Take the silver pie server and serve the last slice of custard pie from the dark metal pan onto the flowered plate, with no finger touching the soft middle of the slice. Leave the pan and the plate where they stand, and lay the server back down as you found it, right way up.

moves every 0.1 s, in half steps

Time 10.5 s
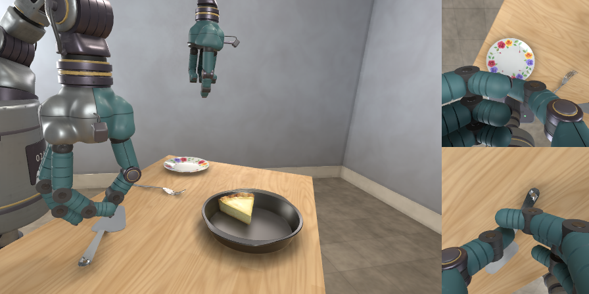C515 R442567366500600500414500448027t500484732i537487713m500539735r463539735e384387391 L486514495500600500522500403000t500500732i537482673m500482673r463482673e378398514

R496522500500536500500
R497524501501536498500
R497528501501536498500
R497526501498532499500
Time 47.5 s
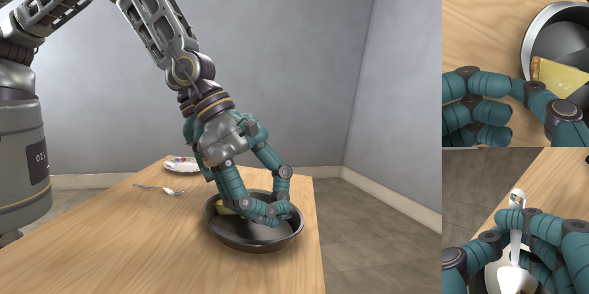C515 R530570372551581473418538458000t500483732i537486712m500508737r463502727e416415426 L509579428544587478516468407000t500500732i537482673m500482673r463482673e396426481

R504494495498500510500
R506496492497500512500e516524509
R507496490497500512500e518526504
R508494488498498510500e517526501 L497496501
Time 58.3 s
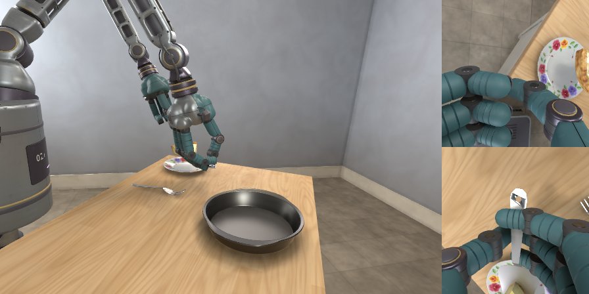C515 R491572457529595506417529451000t500483732i537487712m500508737r463504728e398399443 L447556541546587483527468409000t500500732i537482673m500482673r463482673e341390568

R501520503493500497500
R498520505489500495500
R496510505489500495500
R494502504491500496500 L496496498
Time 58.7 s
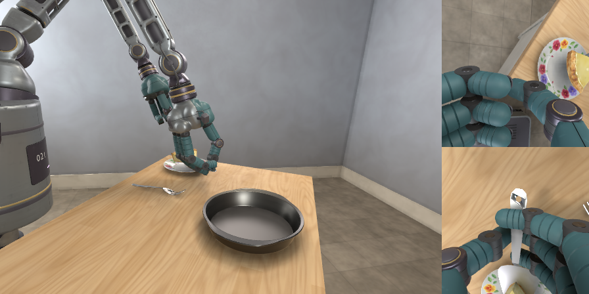C515 R491577457532595500418527449000t500483732i537487712m500508737r463504728e397403454 L447556541546587483526468409000t500500732i537482673m500482673r463482673e341390568

R495498502492500494500
R497496503492502494500
R497496503491502496500
R497492501493500497500e482518555
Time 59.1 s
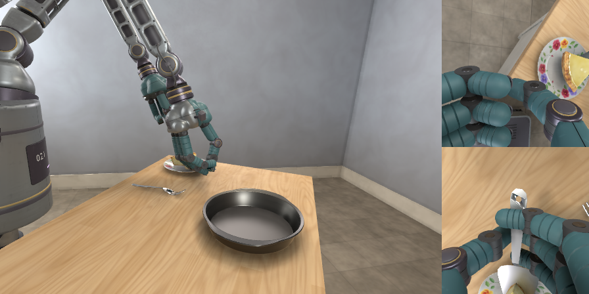C515 R491577458536593493419527448000t500483732i537487712m500508737r463504728e392405466 L447556541546587483527468409000t500500732i537482673m500482673r463482673e341390568

R497490501493500497500e481516551
R496488500491500496500e478518554
R496484500489500495500e470520561
R496480500489500495500e464524565
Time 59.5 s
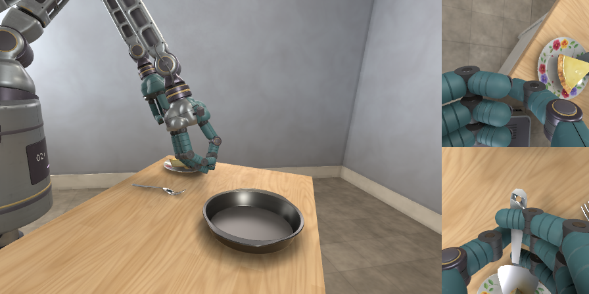C515 R490575458539591486420526445000t500483732i537487712m500508737r463504728e386408478 L447556541546587483527468409000t500500732i537482673m500482673r463482673e341390568

R498478499490500493500e466524561
R500482496492502494500e477522547
R503486488493502497500i500499500e489518528
R506490483495500498500i500498499e500514515
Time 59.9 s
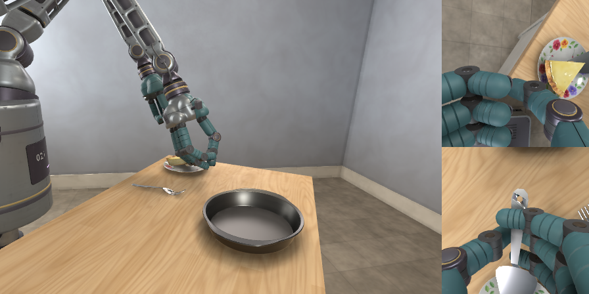C515 R491572458543588480421526444000t500483732i537487713m500508737r463502727e380411487 L447556541546587483526468409000t500500732i537482673m500482673r463482673e342390568

R507492479e506512507
R509492475498500499500e511508500
R509494475498500499500e515506491
R509494475i500501501e519502487
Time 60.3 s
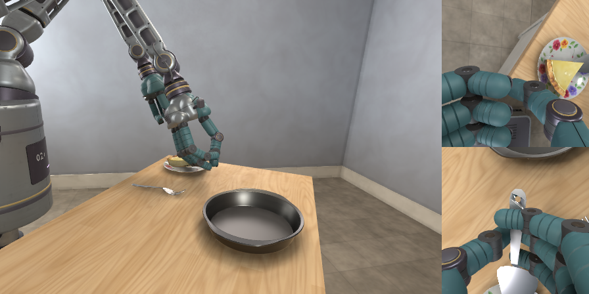C515 R493570453544587478422525443000t500483732i537485712m500508737r463502727e380412487 L447556541546587483527468409000t500500732i537482673m500482673r463482673e341390568

R510494474
R512492473
R513494471
R513494471
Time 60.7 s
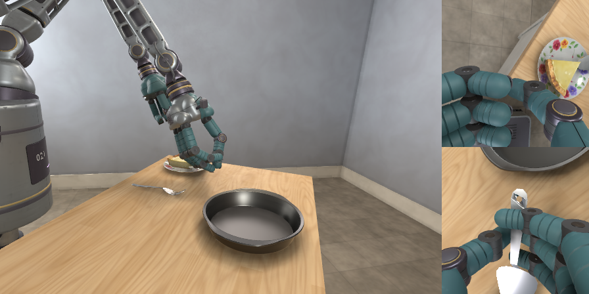C515 R496570447544587478422525443000t500483732i537486712m500508737r463501726e384411483 L447556541546587483527468409000t500500732i537482673m500482673r463482673e342390568

R513492471i500502501
R515488467502500501500r500498499
R517482462504500502500i500503501
R519476458507500503500i500502500
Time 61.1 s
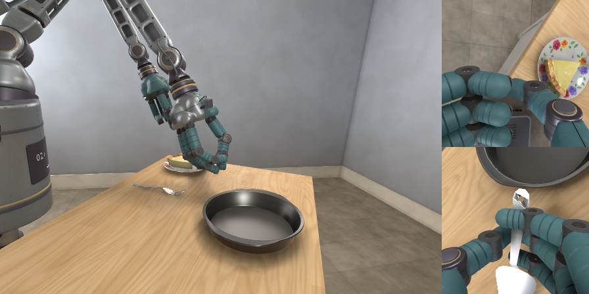C515 R500568441543588479421525443000t500483732i537487713m500508737r463501726e388409477 L447556541546587483526468409000t500500732i537482673m500482673r463482673e342390568

R520472456509500504500r500498499
R516472459509500504500i500500499
R512474468509500504500i500498500
R506480483i500497500r500497498
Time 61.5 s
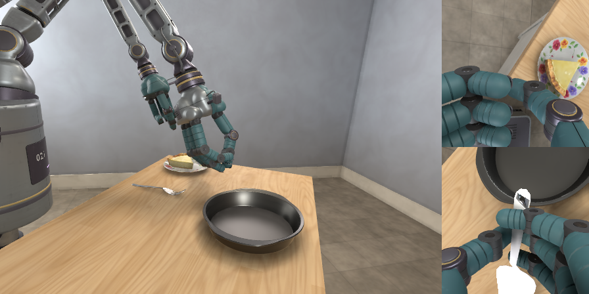C515 R504563433540590484421526445000t500483732i537488712m500508737r463500726e393403462 L447556541546587483527468409000t500500732i537482673m500482673r463482673e342390568

R501490494
hold
hold
Ri500501501
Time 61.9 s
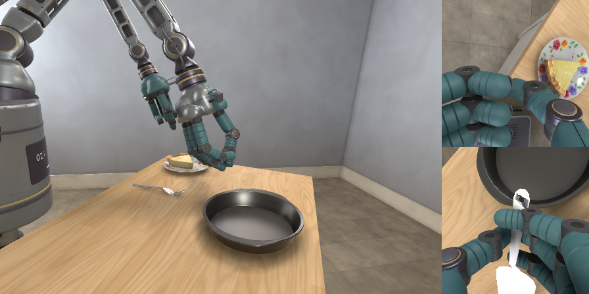C515 R504563433540590485421526445000t500483732i537485712m500508737r463499725e393402461 L447556541546587483526468409000t500500732i537482673m500482673r463482673e342390568

Ri500503501
R499498497
Ri500503500
hold
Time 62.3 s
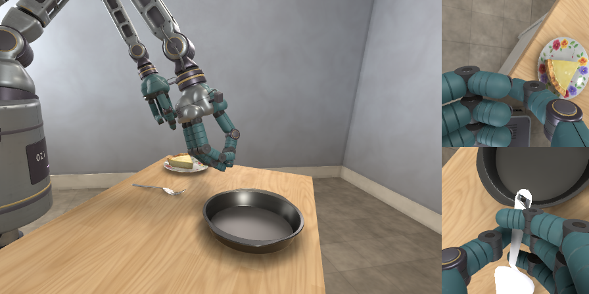C515 R504563433540590484421526445000t500483732i537487713m500508737r463499725e393403461 L447556541546587483527468409000t500500732i537482673m500482673r463482673e342390568

Ri500501500
hold
R494496495i500498500
R479496479503502499500i500497500
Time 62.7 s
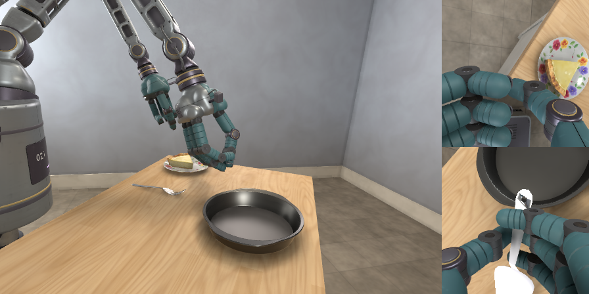C515 R504563432540590484420526445000t500483732i537488712m500508737r463499725e393402461 L447556541546587483527468409000t500500732i537482673m500482673r463482673e342390568

R463496461505504498500i500496500
R445496442505506498500i500497501
R434496428505506498500i500499501
R428496426506508501500i500502501
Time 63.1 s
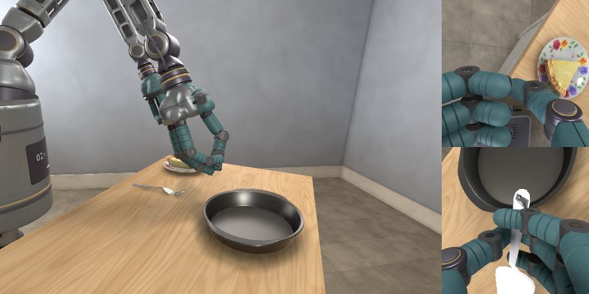C515 R495563424541590485419528448000t500483732i537484713m500508737r463499725e390395449 L447556541546587483527468409000t500500732i537482673m500482673r463482673e342390568

R426498425506508501500i500505500
R427502423504508500500i500507500
R427504423504508500500i500507500
R428504426506508501500
